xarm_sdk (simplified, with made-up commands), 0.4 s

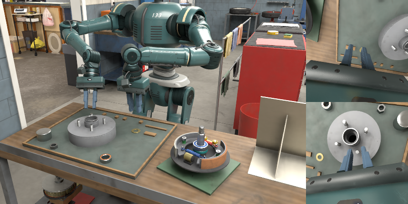R 535 17 979, 40 30 -87, 58 -82 -1, 23. L 511 244 1019, -6 1 -100, 19 -98 -2, 22. Base. Camera 1233 866 1444, -74 -55 -39, -60 80 0
right.set_servo_cartesian([534.7, 17.5, 979.0, -179.3, -30.1, 35.0])
right.set_gripper_position(176)
left.set_servo_cartesian([511.4, 244.3, 1018.7, -178.8, 3.2, 10.9])
left.set_gripper_position(172)
base.move(0.0, 0.0, 0.0)

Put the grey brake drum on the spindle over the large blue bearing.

right.set_servo_cartesian([534.6, 17.4, 979.2, -179.3, -30.1, 35.0])
left.set_servo_cartesian([563.1, 160.6, 998.4, -179.3, 1.0, 32.1])
base.move(-0.1, 0.0, 0.0)
